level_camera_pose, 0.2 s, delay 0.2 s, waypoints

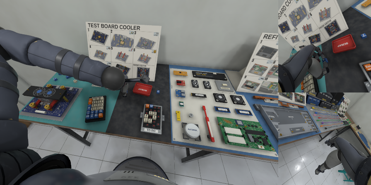R 701 328 -127, 0 100 0, 92 0 39, 96, tips 15 -12 123, 21 106 124, 4 106 125, -13 107 122, -28 104 102. L -71 425 341, 0 100 0, 6 0 -100, 5, tips 18 -32 106, 18 -60 108, 6 -44 65, -10 -41 58, -22 -41 52. Base. Camera 1335, 0 78 62, 100 0 0
R675582218500600500592500539096t500500500i500500500m500500500r500500500l500500500 L482606335500600500506500400005t500500500i500500500m500500500r500500500l500500500 B500500500

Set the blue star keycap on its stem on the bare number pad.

L508607321500600500491500400000t500497498i501504498l501501501
